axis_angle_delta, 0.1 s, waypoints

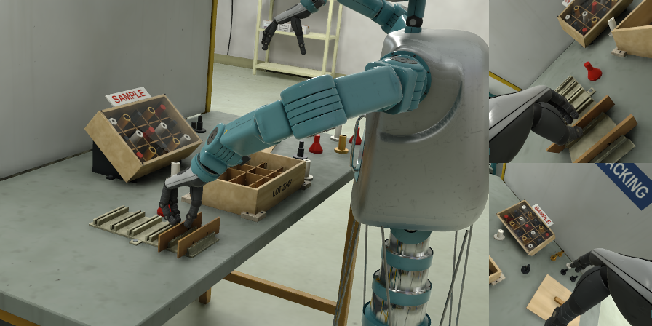R 452 -350 348, 0 0 -100, 100 0 0, 96, tips 15 -12 123, 21 106 124, 4 106 125. L 470 343 52, 0 0 -100, -99 17 0, 15, tips 15 -32 125, 24 -61 125, 7 -62 125. Base. Camera -40 1622 628, 27 -91 -30, -95 -31 8

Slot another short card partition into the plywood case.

right position: -0.1 -0.1 0.1; thumb: 0.0 0.0 0.0
left position: 0.0 0.0 -1.4; rotation: -0.60 -0.74 0.31 0.1; gripper: 1.5; thumb: 0.0 0.0 0.0; index: 0.0 0.0 0.0; middle: 0.0 0.0 0.0
base: 0.0 0.0 0.0
